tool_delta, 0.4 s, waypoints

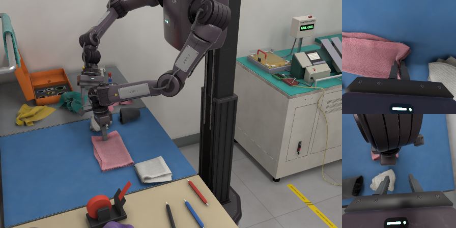R -374 818 1519, -4 87 -49, -88 -26 -40, 52. L -304 946 1422, 6 99 -14, -41 15 90, 6. Base. Camera 1744, 0 50 86, 100 1 0

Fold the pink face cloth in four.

R500500500 L500495500494500500498 B500500500
